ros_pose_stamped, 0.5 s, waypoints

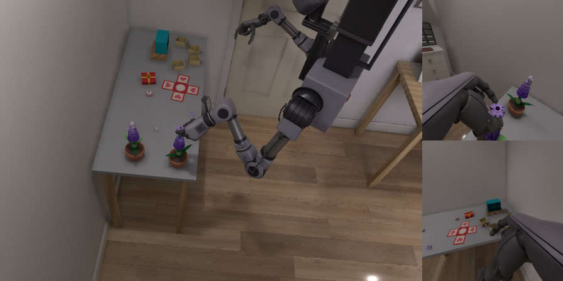R 551 -357 1003, -8 64 -77, 100 3 -8, 45, tips 15 5 124, 24 87 126, 5 44 74, -11 40 66, -27 37 59. L 447 396 1038, 64 -9 -77, -5 -100 8, 18, tips 15 -22 124, 22 -65 125, 5 -45 63, -12 -43 56, -28 -40 51. Base. Camera -53 1222 2296, 23 -55 -80, -84 -53 11
right_pose: {position: {x: 0.5512, y: -0.3567, z: 1.0031}, orientation: {x: -0.664, y: -0.665, z: -0.209, w: 0.270}}
right_gripper: {position: 0.0452}
right_thumb: {thumb_x: 0.0152, thumb_y: 0.0053, thumb_z: 0.1243}
right_index: {index_x: 0.0242, index_y: 0.0873, index_z: 0.1256}
right_middle: {middle_x: 0.0050, middle_y: 0.0437, middle_z: 0.0738}
right_ring: {ring_x: -0.0113, ring_y: 0.0402, ring_z: 0.0659}
right_little: {little_x: -0.0270, little_y: 0.0374, little_z: 0.0592}
left_pose: {position: {x: 0.4471, y: 0.3963, z: 1.0382}, orientation: {x: 0.940, y: -0.009, z: 0.339, w: 0.046}}
left_gripper: {position: 0.0179}
left_thumb: {thumb_x: 0.0146, thumb_y: -0.0220, thumb_z: 0.1242}
left_index: {index_x: 0.0221, index_y: -0.0652, index_z: 0.1254}
left_middle: {middle_x: 0.0050, middle_y: -0.0446, middle_z: 0.0626}
left_ring: {ring_x: -0.0118, ring_y: -0.0427, ring_z: 0.0558}
left_little: {little_x: -0.0276, little_y: -0.0396, little_z: 0.0507}
base: {forward: 0.0000, left: 0.0000, turn_left: 0.000}

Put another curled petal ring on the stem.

right_pose: {position: {x: 0.5512, y: -0.3566, z: 1.0031}, orientation: {x: -0.664, y: -0.665, z: -0.209, w: 0.270}}
right_gripper: {position: 0.0449}
right_thumb: {thumb_x: 0.0151, thumb_y: 0.0048, thumb_z: 0.1243}
right_index: {index_x: 0.0241, index_y: 0.0877, index_z: 0.1258}
right_middle: {middle_x: 0.0050, middle_y: 0.0441, middle_z: 0.0730}
right_ring: {ring_x: -0.0114, ring_y: 0.0403, ring_z: 0.0658}
right_little: {little_x: -0.0272, little_y: 0.0375, little_z: 0.0589}
left_pose: {position: {x: 0.4467, y: 0.3973, z: 1.0218}, orientation: {x: 0.940, y: -0.009, z: 0.339, w: 0.046}}
left_gripper: {position: 0.0028}
left_thumb: {thumb_x: 0.0165, thumb_y: -0.0343, thumb_z: 0.1221}
left_index: {index_x: 0.0211, index_y: -0.0542, index_z: 0.1225}
left_middle: {middle_x: 0.0050, middle_y: -0.0448, middle_z: 0.0633}
left_ring: {ring_x: -0.0116, ring_y: -0.0419, ring_z: 0.0565}
left_little: {little_x: -0.0273, little_y: -0.0392, little_z: 0.0509}
base: {forward: -0.0001, left: 0.0000, turn_left: 0.000}
